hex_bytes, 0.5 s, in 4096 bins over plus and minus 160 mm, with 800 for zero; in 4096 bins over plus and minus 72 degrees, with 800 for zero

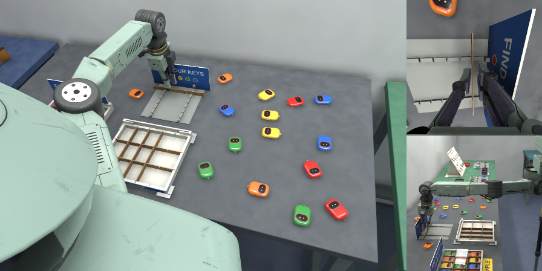R -185 687 857, 4 99 11, 31 -12 94, 12. Base. Camera 736, -7 75 65, 100 9 0

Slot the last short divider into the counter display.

6E27F183A800800800E65800800800
